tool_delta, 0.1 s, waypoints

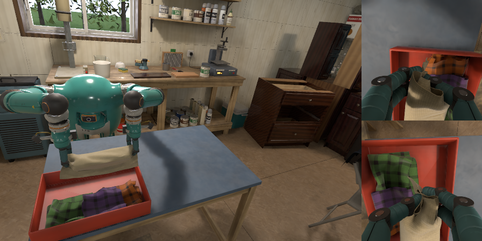R -367 521 578, 1 100 -3, -43 3 90, 0, tips 0 -6 142, 12 9 145, -12 9 145. L -142 522 679, 1 100 -2, 43 -2 -90, 0, tips 0 5 142, 12 -7 145, -12 -8 145. Base. Camera 689, 5 46 89, 99 -11 0

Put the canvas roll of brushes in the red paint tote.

R512498503498500501500t500515492i500486494m500487495 L489501503501501501500t500486492i500514493m500514494 B500500500
